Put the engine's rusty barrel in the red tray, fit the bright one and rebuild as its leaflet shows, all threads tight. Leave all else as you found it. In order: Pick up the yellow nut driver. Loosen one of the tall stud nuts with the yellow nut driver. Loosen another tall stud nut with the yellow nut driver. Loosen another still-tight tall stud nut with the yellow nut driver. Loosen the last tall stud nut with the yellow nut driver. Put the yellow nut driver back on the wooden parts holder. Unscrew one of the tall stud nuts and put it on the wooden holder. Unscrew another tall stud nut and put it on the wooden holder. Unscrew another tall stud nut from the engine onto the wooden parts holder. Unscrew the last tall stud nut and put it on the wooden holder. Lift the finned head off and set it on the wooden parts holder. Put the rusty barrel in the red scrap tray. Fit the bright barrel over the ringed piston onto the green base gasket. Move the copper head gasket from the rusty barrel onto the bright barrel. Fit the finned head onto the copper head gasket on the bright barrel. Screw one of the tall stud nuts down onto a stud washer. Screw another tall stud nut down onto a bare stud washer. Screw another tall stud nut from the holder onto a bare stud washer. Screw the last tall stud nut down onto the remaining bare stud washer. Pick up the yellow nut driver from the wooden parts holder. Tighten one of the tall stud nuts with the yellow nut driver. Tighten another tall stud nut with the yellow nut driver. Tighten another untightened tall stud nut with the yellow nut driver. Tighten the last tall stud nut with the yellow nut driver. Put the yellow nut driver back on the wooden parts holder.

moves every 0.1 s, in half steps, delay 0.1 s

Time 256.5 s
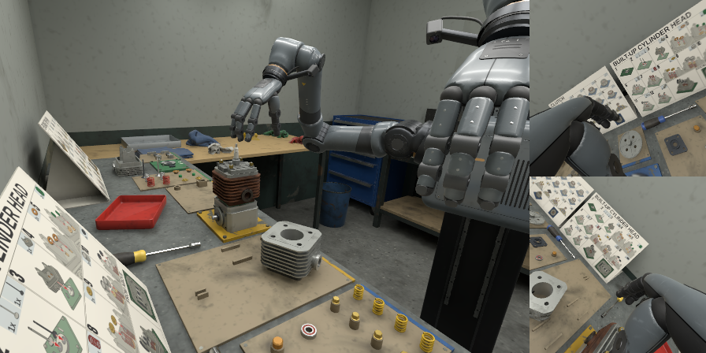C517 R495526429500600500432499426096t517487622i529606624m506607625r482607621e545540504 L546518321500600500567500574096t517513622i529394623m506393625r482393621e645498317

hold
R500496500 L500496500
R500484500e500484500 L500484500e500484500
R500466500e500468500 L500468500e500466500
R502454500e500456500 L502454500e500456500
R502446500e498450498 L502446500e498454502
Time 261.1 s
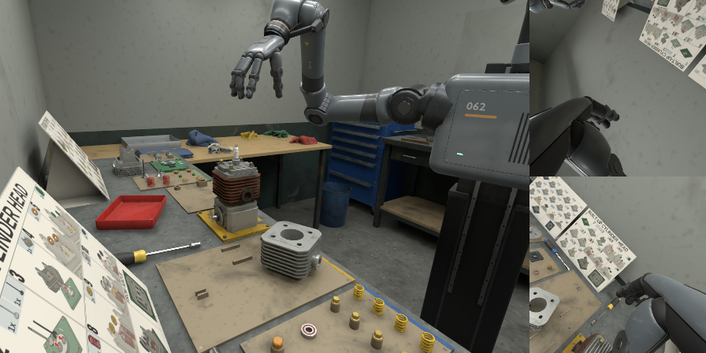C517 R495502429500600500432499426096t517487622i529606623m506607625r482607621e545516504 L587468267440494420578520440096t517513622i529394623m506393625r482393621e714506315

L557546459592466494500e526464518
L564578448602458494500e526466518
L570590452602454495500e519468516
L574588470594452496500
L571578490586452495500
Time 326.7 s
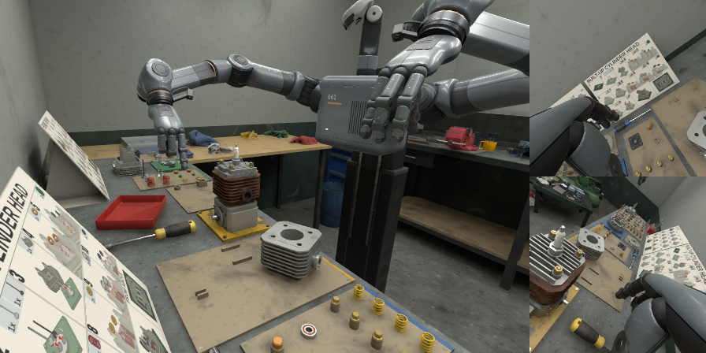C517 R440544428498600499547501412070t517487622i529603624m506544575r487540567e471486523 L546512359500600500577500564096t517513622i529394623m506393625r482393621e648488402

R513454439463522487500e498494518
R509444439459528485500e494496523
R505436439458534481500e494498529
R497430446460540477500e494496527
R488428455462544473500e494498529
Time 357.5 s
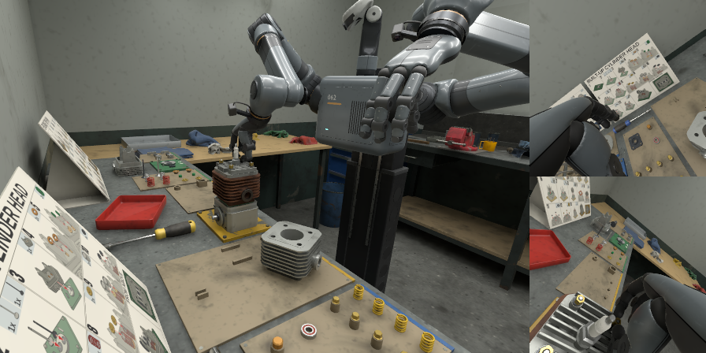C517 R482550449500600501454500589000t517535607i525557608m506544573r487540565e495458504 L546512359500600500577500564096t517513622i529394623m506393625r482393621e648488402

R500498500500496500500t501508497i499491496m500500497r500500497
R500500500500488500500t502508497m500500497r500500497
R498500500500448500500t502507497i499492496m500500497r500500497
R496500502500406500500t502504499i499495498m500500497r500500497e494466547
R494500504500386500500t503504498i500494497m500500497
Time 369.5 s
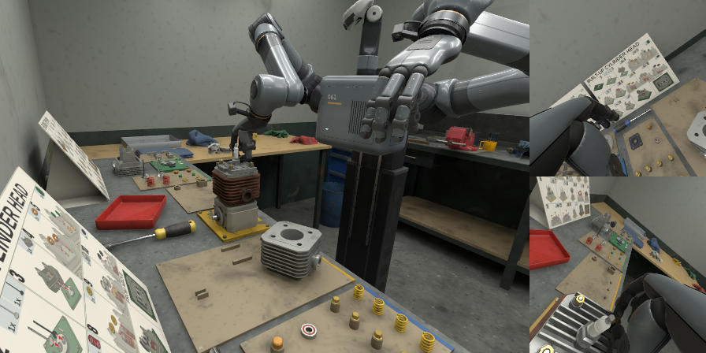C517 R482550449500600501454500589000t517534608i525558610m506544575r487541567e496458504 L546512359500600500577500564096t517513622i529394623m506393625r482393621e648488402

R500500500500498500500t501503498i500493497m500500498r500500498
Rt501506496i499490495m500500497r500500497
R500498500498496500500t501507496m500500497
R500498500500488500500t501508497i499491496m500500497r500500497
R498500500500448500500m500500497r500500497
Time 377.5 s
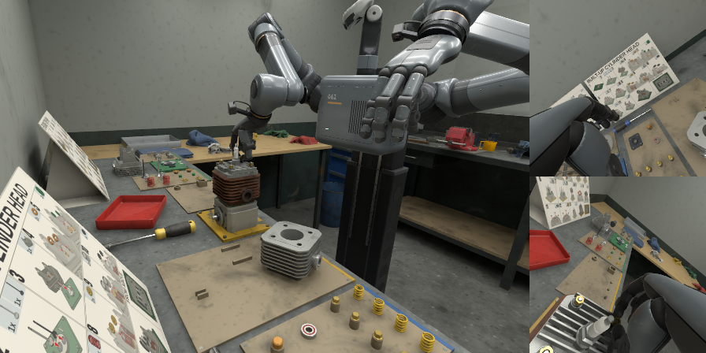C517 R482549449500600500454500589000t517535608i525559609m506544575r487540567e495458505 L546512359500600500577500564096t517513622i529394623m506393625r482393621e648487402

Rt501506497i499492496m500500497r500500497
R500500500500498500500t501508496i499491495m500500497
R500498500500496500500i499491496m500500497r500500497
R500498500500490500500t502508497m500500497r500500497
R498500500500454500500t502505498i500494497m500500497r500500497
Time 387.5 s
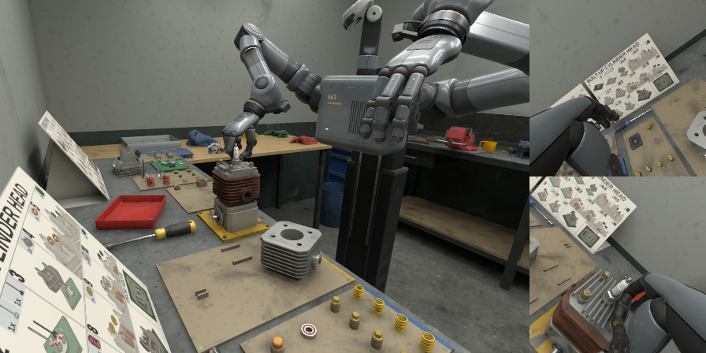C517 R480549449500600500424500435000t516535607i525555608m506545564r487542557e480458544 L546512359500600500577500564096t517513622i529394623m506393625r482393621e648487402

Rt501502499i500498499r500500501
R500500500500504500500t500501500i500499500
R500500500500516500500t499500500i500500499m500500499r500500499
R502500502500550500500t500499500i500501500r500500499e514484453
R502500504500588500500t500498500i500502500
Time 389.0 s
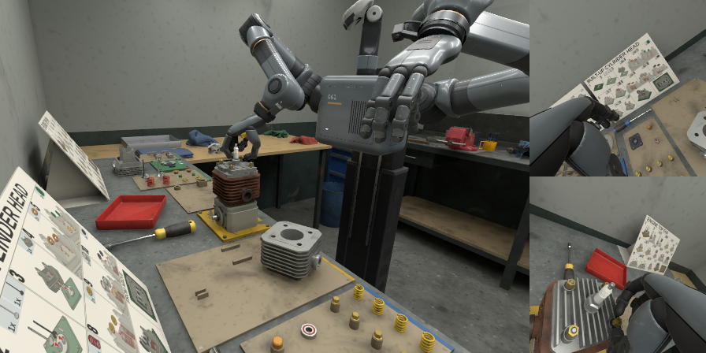C517 R481549449500600501401500514007t517530608i525562608m506544573r487540566e487455522 L546512359500600500577500564096t517513622i529394623m506393625r482393621e648487402

R500500500
hold
hold
hold
R502500498500516500500
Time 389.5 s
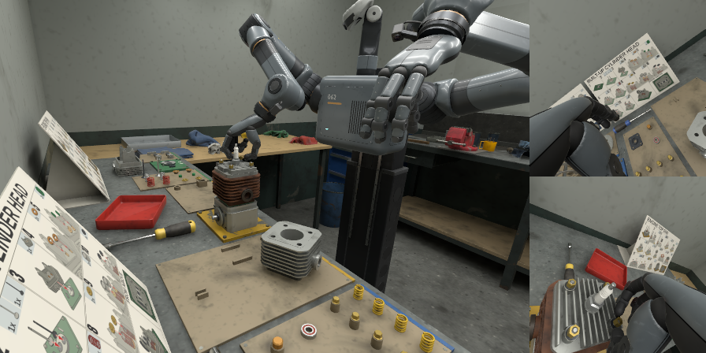C517 R481549449500600501401500514006t517530608i525562608m506543575r487540567e487455522 L546512359500600500577500564096t517513622i529394623m506393625r482393621e648487402

R504500500500532500500
R504500500500524500500
hold
hold
hold
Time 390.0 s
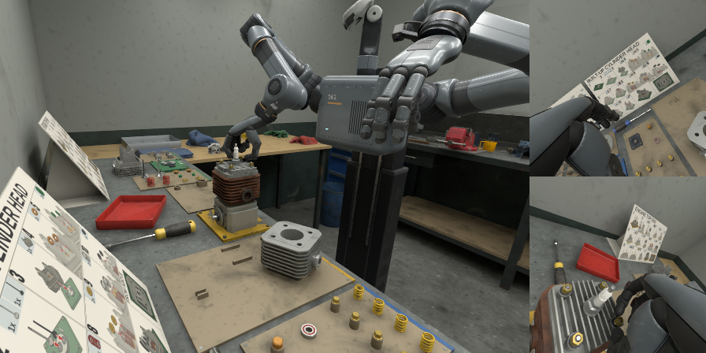C517 R482549449500600501404500529006t517530608i525562608m506543575r487540567e488456519 L546512359500600500577500564096t517513622i529394623m506393625r482393621e648487402

hold
hold
hold
hold
hold
R498500502t501503500i500498501
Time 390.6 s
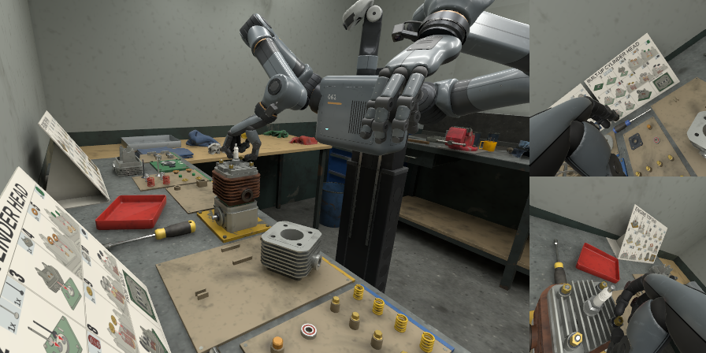C517 R482549449500600501404500529006t517530608i525562608m506543575r487540567e488456519 L546512359500600500577500564096t517513622i529394623m506393625r482393621e648487402

Rt500505500i499496501
Ri499495500
Rt500503500i500495500
Rt500503500i500499500
hold
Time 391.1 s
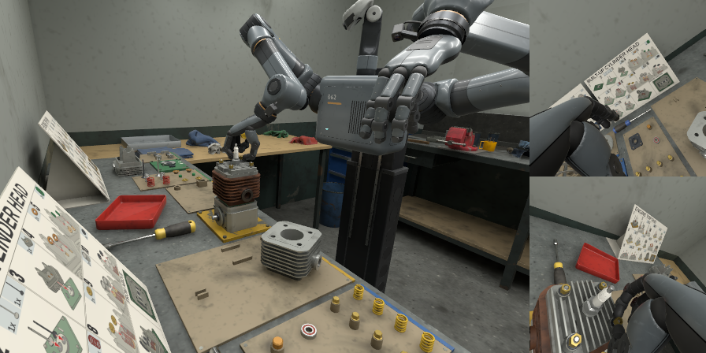C517 R481550449500600501404500529000t517535608i525558610m506543575r487540567e488456519 L546512359500600500577500564096t517513622i529394623m506393625r482393621e648487402

R502498500500498500500t501500499i500497498
Rt501502498i500494497m500500498r500500498
R500500500500498500500t501504497i499492496m500500497r500500497
R500500500500490500500m500500497e502494506
R500498500500460500500t501506497i500493496m500500497r500500497e495490531
R498498500498430500500t501506498m500500497r500500497
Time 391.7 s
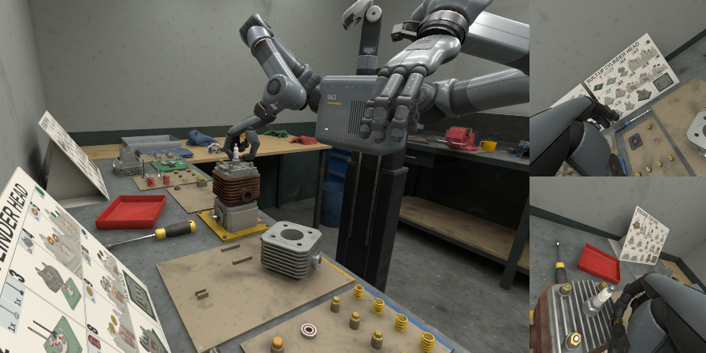C517 R481550449500600501402500521000t517535607i525556609m506543572r487540564e487455522 L546512359500600500577500564096t517513622i529394623m506393625r482393621e648487402

R496500500498418500500m500500497r500500497
R496500500500414498500m500500497r500500497e476506578
R496500498500414498500m500500497
R498500496500420500500m500500497r500501497
R498500498500450500500
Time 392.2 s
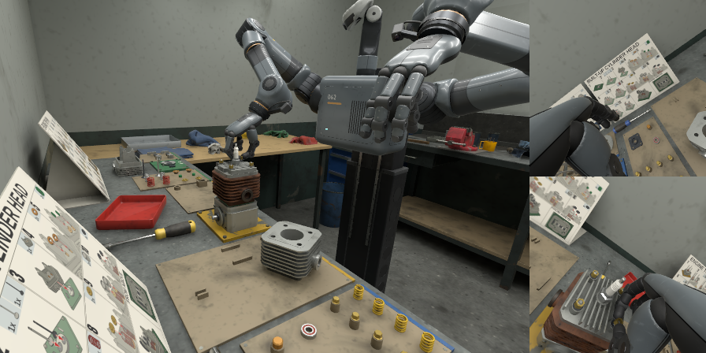C517 R480549449499600501415500447000t516535607i525555608m506544567r487540559e481457542 L546512359500600500577500564096t517513622i529394623m506393625r482393621e648488402

Ri500494497m500501498
Rt502505498i500495498m500501498r500501499
Rt502503499i500497499
Rt501502499i500498499
R498500500498504498500t500501500i500499500m500500501
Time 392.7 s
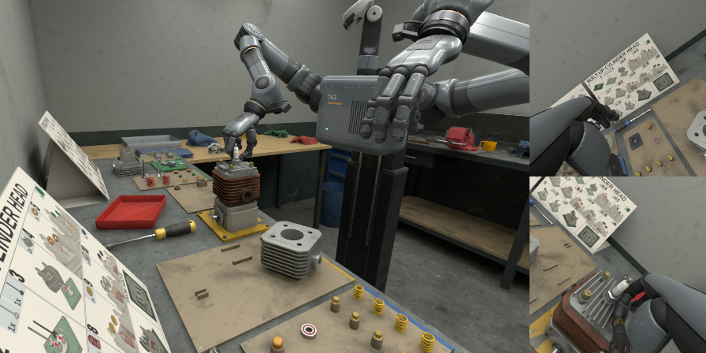C517 R480549449499600500424500435000t517535607i525555609m506545564r487542557e480458544 L546512359500600500577500564096t517513622i529394623m506393625r482393621e648488402

R500500500500514500500t499500500i500500499r500499501e505492488
R500500502500550500500t500499500i500501500
R502500502500588500500t500498499i500502499e525478418
R504500502500604502500t500498500i500503500
R506498501500600502500t500496500i500504500e534492405
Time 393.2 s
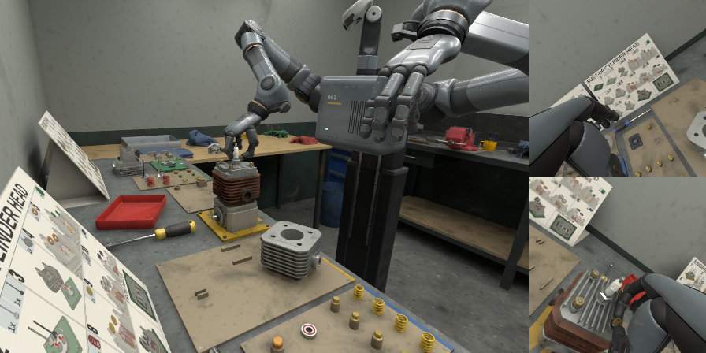C517 R480549449500600500403500475002t516533607i525558609m506545565r487541558e484455530 L546512360500600500577500564096t517513622i529394623m506393625r482393621e648487402

R506500501502564502500t501497500
R502500502502524502500t501499500i500503500m500499503r500500503
Rm500500506r500499505
Rm500500506r500499506
Rm500500506r500500505
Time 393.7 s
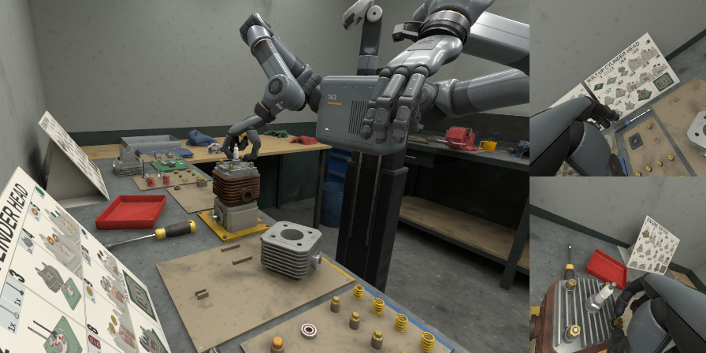C517 R481549450500600500401500514006t517530607i525562609m506544569r487540562e487455522 L546512359500600500577500564096t517513622i529394623m506393625r482393621e648488402

Rm500500504r500500504
R502498498t501505500i500495500m500500503
hold
Ri499495500m500500501
Rt500502500i500499500
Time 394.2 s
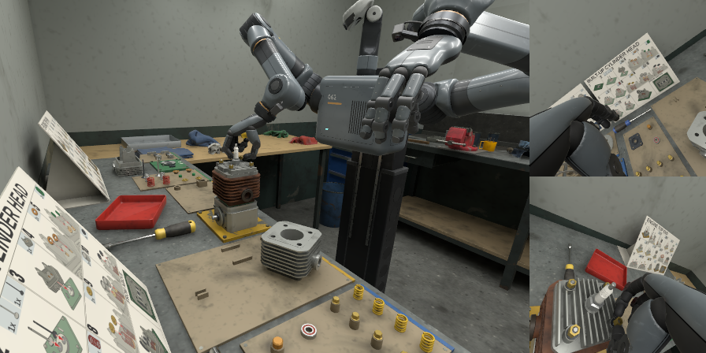C517 R481549449499600500401499514000t517534607i525558609m506544574r487540566e487454522 L546512359500600500577500564096t517513622i529394623m506393625r482393621e648488402

Rt500498500i500499499
R502502500500498500500t500501499i500497498m500500499r500500499
Rt501504498i500494497m500500497r500500497
R500500500
R500498500500498500500m500500497r500500497
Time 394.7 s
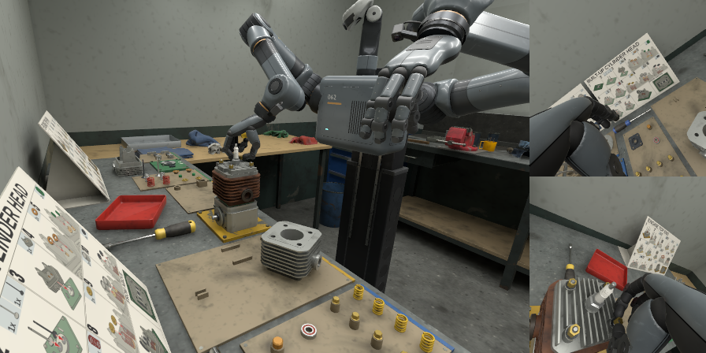C517 R481550449500600500401500513000t518535607i525556608m506544572r487540564e487455522 L546512359500600500577500564096t517513622i529394623m506393625r482393621e648488402

R502498500500496500500t501504498m500500497r500500497
R500500500500472500500t501506498i500494498m500500497r500500497
R496500500500430498500m500500497r500500497
R496500500500402498500m500500497r500500497e469508591
R496500498500394498500m500500497
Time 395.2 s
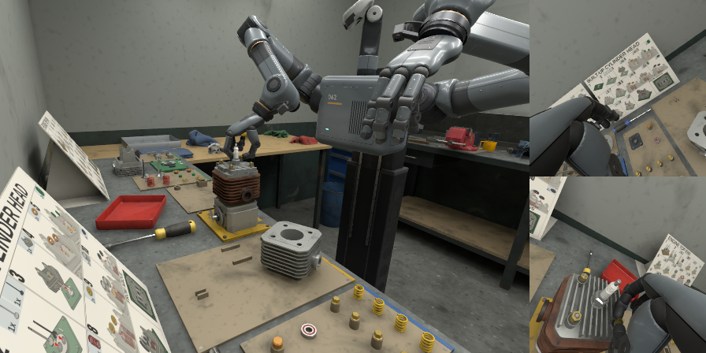C517 R481549449500600501403500478000t517535607i525556609m506544568r487540560e485455529 L546512359500600500577500564096t517513622i529394623m506393625r482393621e648488402

R496500498500416498500m500500497r500501498
R498500498498458500500i500494497m500500497e491508541
R500498498
R500496498m500501498r500501499
R498496500
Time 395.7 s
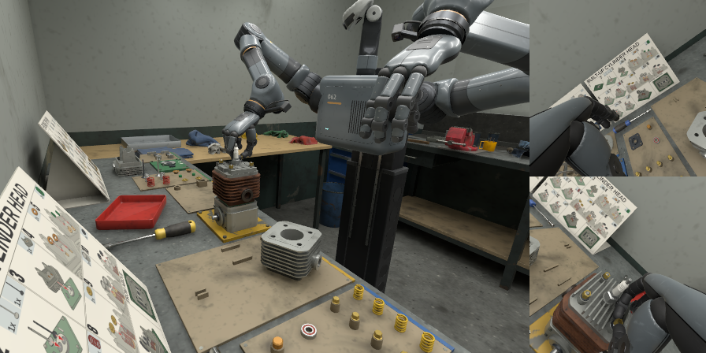C517 R480549449499600500424499434000t517535607i525555609m506544564r487541557e481457544 L546512359500600500577500564096t517513622i529394623m506393625r482393621e649487402

R498496500
R498496500
R500498500
hold
hold
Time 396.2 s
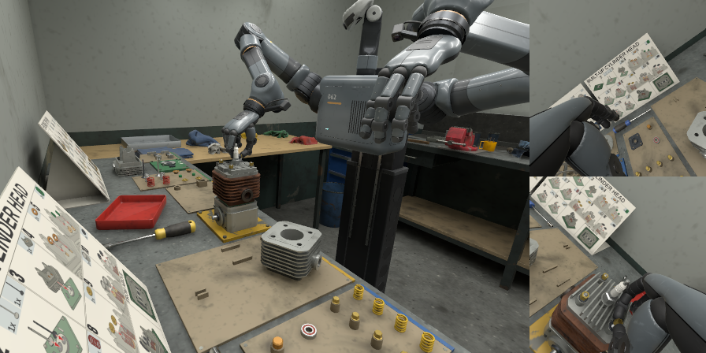C517 R480548449499600500424499435000t517535607i525555609m506545563r487542557e481457544 L546512359500600500577500564096t517513622i529394623m506393625r482393621e649487402

hold
hold
hold
R500498500
R500496500
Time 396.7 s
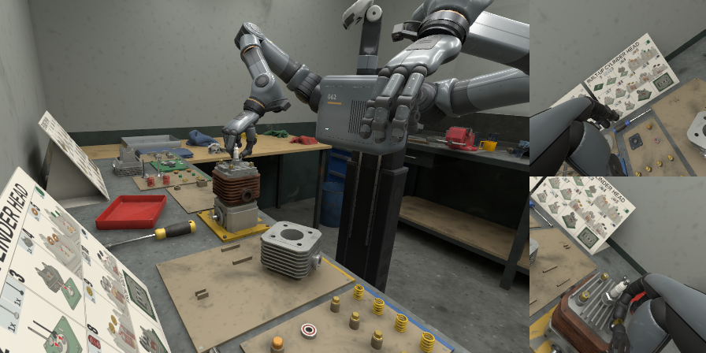C517 R480548449499600500424499435000t517535607i525555609m506545563r487542557e481457544 L546512359500600500577500564096t517513622i529394623m506393625r482393621e649487402

R500494500
R500494500
R500494500
R500492500
R500492500
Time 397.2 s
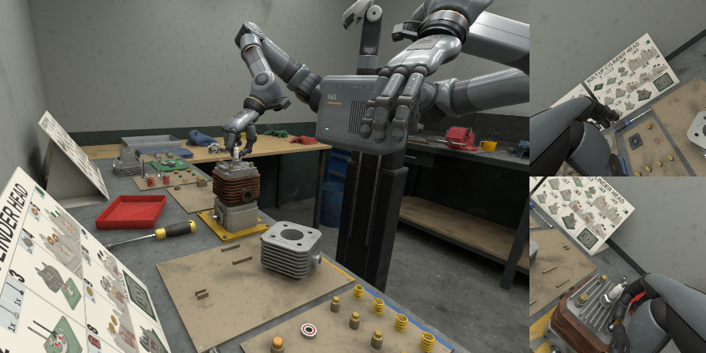C517 R480546449499600500424499435000t517535607i525555609m506545563r487542557e481457545 L546512359500600500577500564096t517513622i529394623m506393625r482393621e649487402

R502492500
hold
R500498502
hold
hold
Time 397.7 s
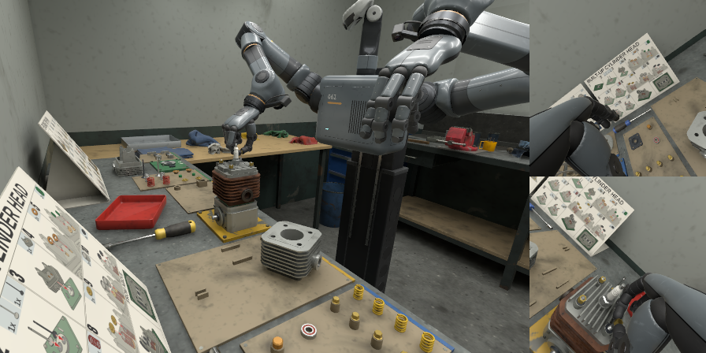C517 R480545449499600500424499435000t517535607i525555609m506545563r487542557e481456546 L546512359500600500577500564096t517513622i529394623m506393625r482393621e649487402

R498484502
R495470506
R474476530
R451490556500498498500e491532581
R436500572500496498500e486556601
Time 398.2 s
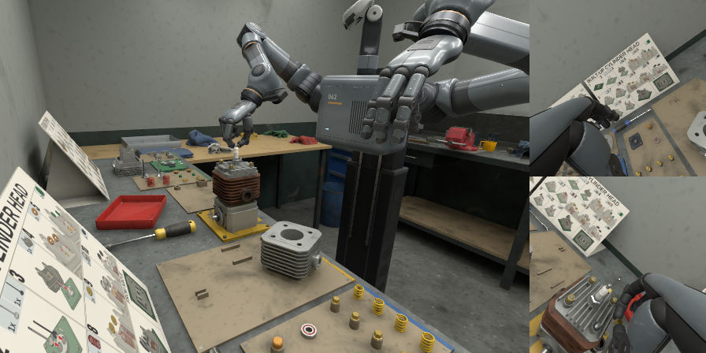C517 R476541453499600500424499435000t517535607i525555609m506545563r487542557e482456551 L546512359500600500577500564096t517513622i529394623m506393625r482393621e649487402

R428504580e495562607
R427504582502496500500
R428504580
R430504578500498500500
R430506578500498500500
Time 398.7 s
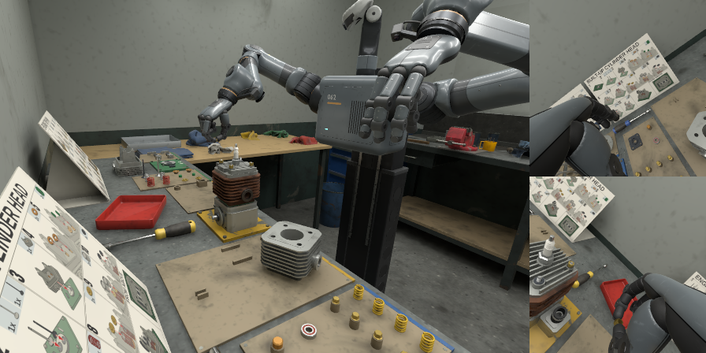C517 R455542477500600500426499432000t517535607i525555609m506545563r487542557e484473583 L546512359500600500577500564096t517513622i529394623m506393625r482393621e648487402

R430516578500496500500
R432528576
R443552563
R458576546502498500500t503506497r500501500
R474596524
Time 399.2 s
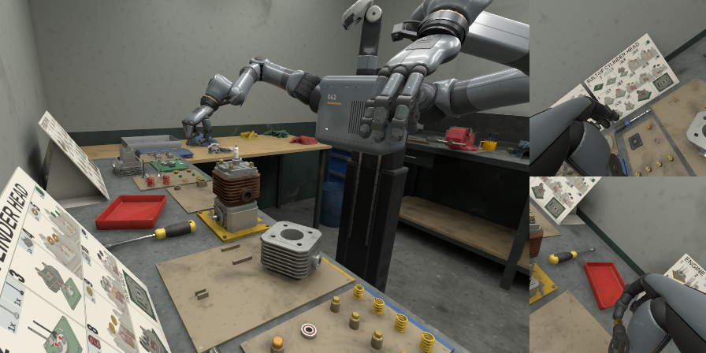C517 R438553496500600500428500431000t517535607i525555609m506545563r487542557e490481593 L546512360500600500577500564096t517513622i529394623m506393625r482393621e648487402

R489604509e474516480
R498608502
R500608502498502500500
R502594500
R502580498
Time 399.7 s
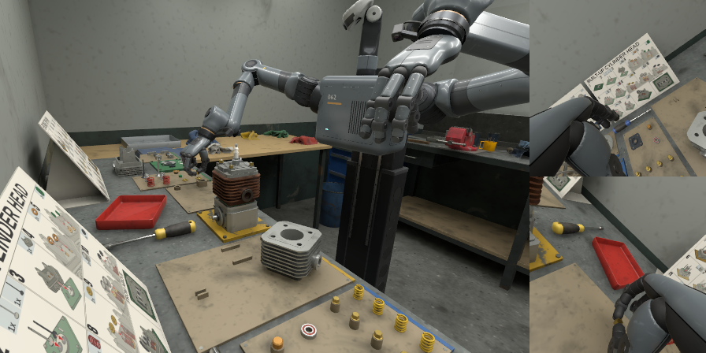C517 R437581497500600501428501431000t517535607i525555609m506545563r486543557e482486586 L546512359500600500577500564096t517513622i529394623m506393625r482393621e648487402

R502558498
R502538498
R502518500
hold
hold
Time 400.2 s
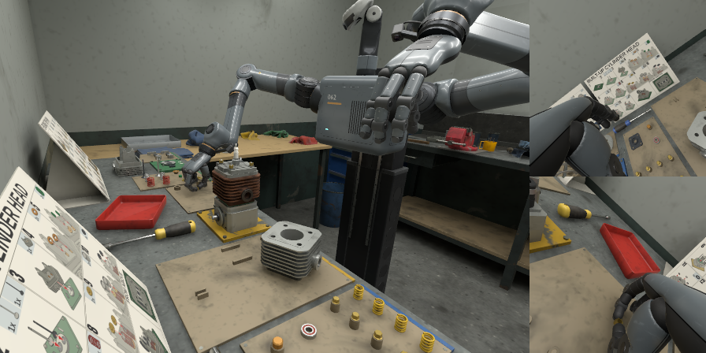C517 R437591497500600500428500431000t517535607i525555609m506545563r486543557e479490583 L546512359500600500577500564096t517513622i529394623m506393625r482393621e648487402

R500500500
hold
R500502500
R500506500
R500510500
R500510500
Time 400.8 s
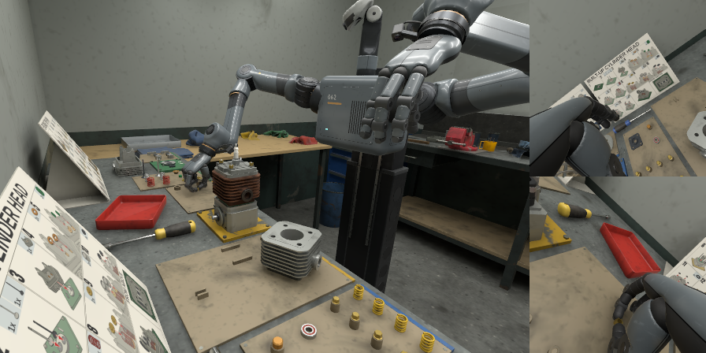C517 R437592497500600500428500431000t517535607i525555609m506545563r486543557e478491583 L546512359500600500577500564096t517513622i529394623m506393625r482393621e648487402

R500510498
R500510498
R500510500
R500510502
R500500500
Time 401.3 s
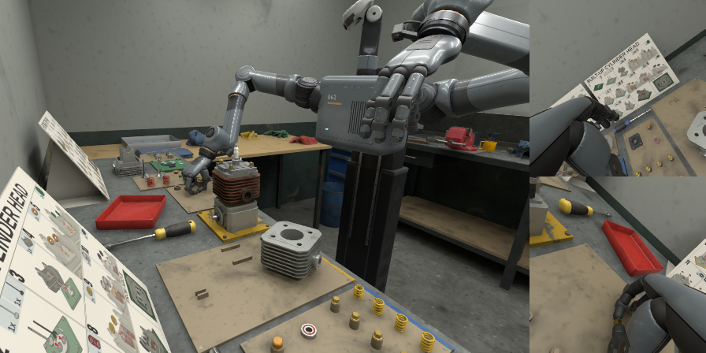C517 R437594497500600500428500431000t517535607i525555608m506545563r486543557e477492582 L546512359500600500577500564096t517513622i529394623m506393625r482393621e648487402

R500498502
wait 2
R500500500
hold
Rt502505498i500495497
Rt501502499i500498499
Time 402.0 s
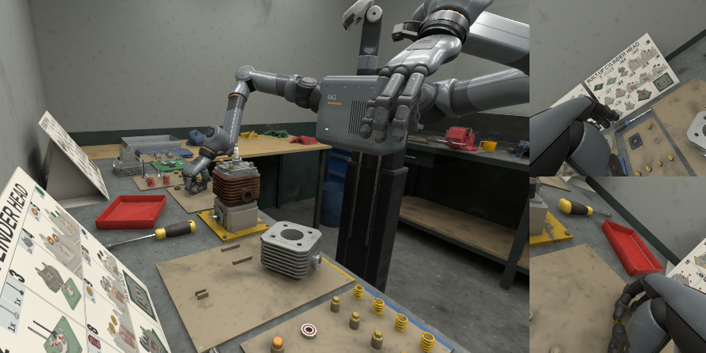C517 R437594497500600500428500431000t517535607i525555609m506545563r486543557e478492582 L546512359500600500577500564096t517513622i529394623m506393625r482393621e648487402

Rt500499500i500501500
Rt500499500
Rt500498500i500502500
Rt500498500i500503500
Rt500495500i500507500m500500501r500500501
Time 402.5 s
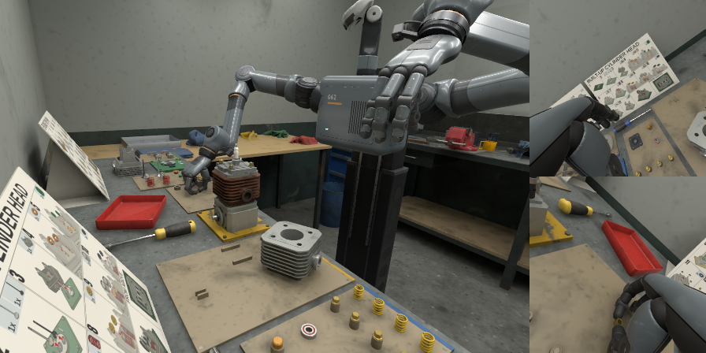C517 R437594497500600500428500431002t517532607i525558609m506545563r486543557e478492582 L546512359500600500577500564096t517513622i529394623m506393625r482393621e648487402

Rt500495500i501509500m500499505r500499505
Rt500497500i501508500m500498507
Rm500498507r500499505
Rt500500501i500500501m500500506r500499505
Ri500498501m500501505r500499504
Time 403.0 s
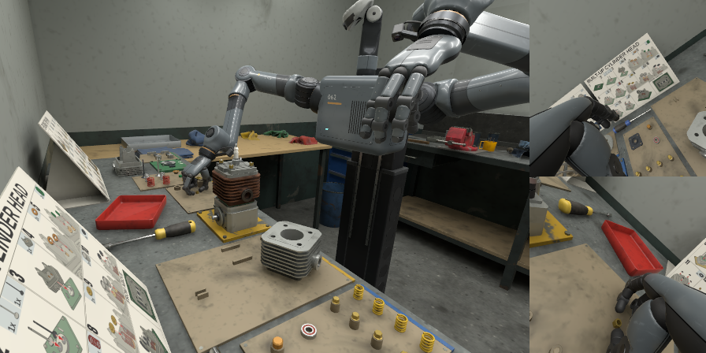C517 R437594497500600500428500431010t517528607i526567609m506543571r487541563e478492582 L546512359500600500577500564096t517513622i529394623m506393625r482393621e648487402

Rr500499503
R500500502i500498500
hold
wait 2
R500482500t500499500i500499500
R502460498t501502499i500497499m500500499
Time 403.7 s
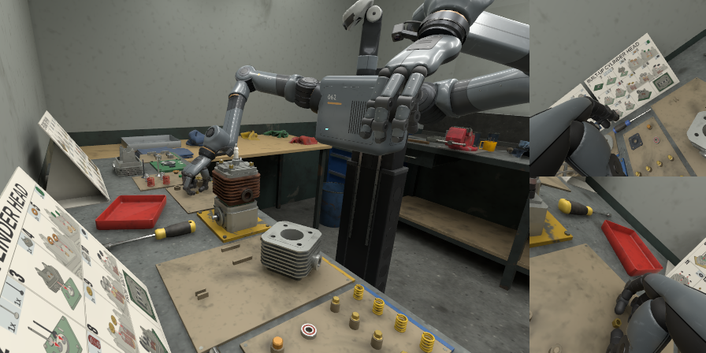C517 R437594497500600500428500431009t517528608i526564609m506544575r487540566e478491583 L546512359500600500577500564096t517513622i529394623m506393625r482393621e648488402

R505434490500504500500t501505498i500495498m500500497r500500497
R508414481500508500500t500501500i500499500m500500501r500500501
R514398471500512500500t500501500i500499500m500500501r500500501
R515390467500514500500t499499501i500502501m500500502
R517388462502514500500
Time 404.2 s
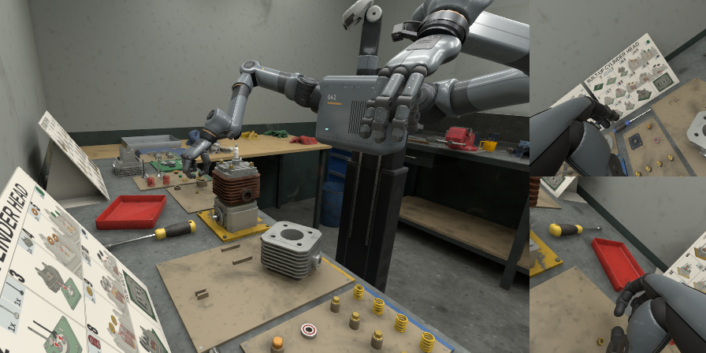C517 R439575493500600499424499435005t518531607i525561608m506544574r487540566e482485586 L546512359500600500577500564096t517513622i529394623m506393625r482393621e648487402

R518390456502516500500
R525400442502518500500e487468465
R532414425500520500500
R539438408500520502500
R544460398502520502500
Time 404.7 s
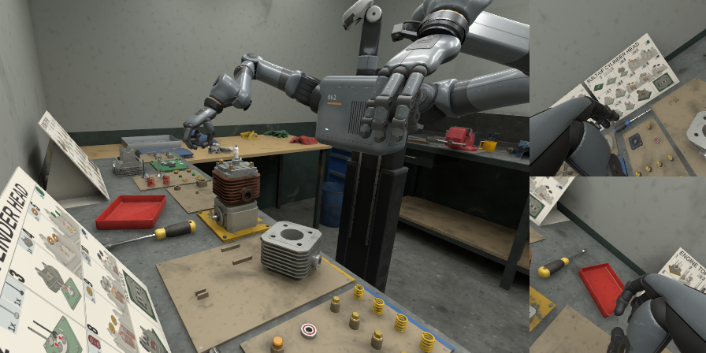C517 R446545476500600499414499450006t517530608i525562609m506544575r487540567e479476575 L546512360500600500577500564096t517513622i529394623m506393625r482393621e648488402

R547476396502518500500e468470384
R548488402500516500500e478474385
R551496417500514502500e488482399
R554502431500510502500e495490412
R553506439498508500500e500496424
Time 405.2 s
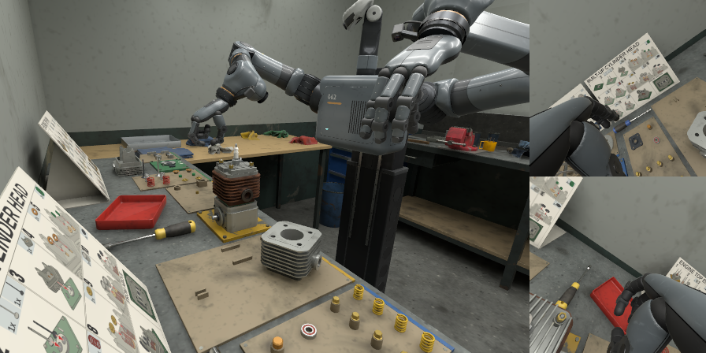C517 R459541451500600501407500463006t517530608i525562609m506544575r487540567e473471547 L546512359500600500577500564096t517513622i529394623m506393625r482393621e649487402

R548512450498506500500e502498434
R531520467
R515522485
R504516498500500500500
hold
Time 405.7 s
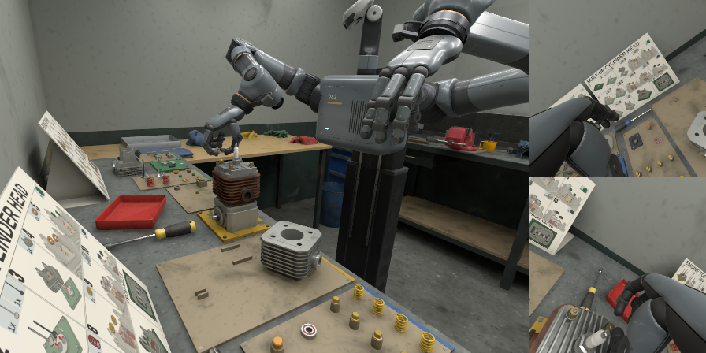C517 R468545441499600500406499467006t517530608i525562609m506544575r487540567e473471536 L546512359500600500577500564096t517513622i529394623m506393625r482393621e649487402

R500500502
hold
hold
hold
R498508502
